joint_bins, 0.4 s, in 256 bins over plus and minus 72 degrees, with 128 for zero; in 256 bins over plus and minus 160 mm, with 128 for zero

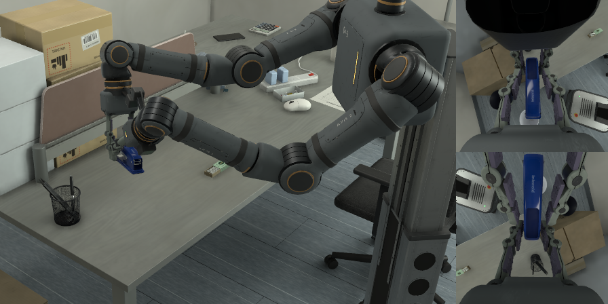R joints 61 -12 44 14 -103 -95, 653 -24 392, -3 33 -94, 94 32 8, 33. L joints 37 -9 81 34 -93 -60, 640 8 420, 29 -67 -68, -94 -32 -9, 42. Torso joints 893. Camera 640 1387 1196, -15 -86 -49, -99 14 4

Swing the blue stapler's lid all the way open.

128 128 128 128 128 128 0 128 128 127 128 128 128 4 128
